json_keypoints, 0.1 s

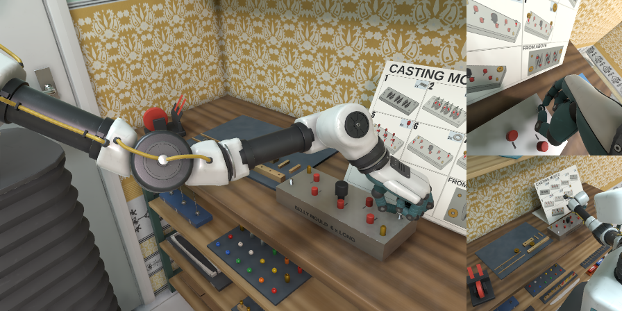R 497 -693 53, 7 1 -100, 34 -94 2, 3, tips 18 33 107, 19 58 108, 6 44 66, -10 42 59, -22 41 53. Base. Camera -99 -854 522, 63 61 -48, 65 -75 -10
{"arm": {"points": [488.9, -694.2, 172.8, 493.1, -682.6, 52.9, 500.9, -704.0, 53.3], "thumb": [18.4, 33.5, 106.6], "index": [18.9, 58.1, 108.3], "middle": [6.4, 44.3, 66.2], "ring": [-10.1, 41.9, 58.9], "little": [-21.7, 40.9, 53.3]}, "base": [0.0, 0.0, 0.000]}

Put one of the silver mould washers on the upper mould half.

{"arm": {"points": [489.1, -694.1, 170.9, 493.8, -683.8, 51.0, 500.6, -702.5, 51.3], "thumb": [19.2, 37.2, 105.0], "index": [18.7, 54.3, 105.9], "middle": [6.4, 44.3, 66.1], "ring": [-10.2, 41.2, 59.3], "little": [-21.4, 41.0, 53.3]}, "base": [0.1, 0.0, 0.000]}
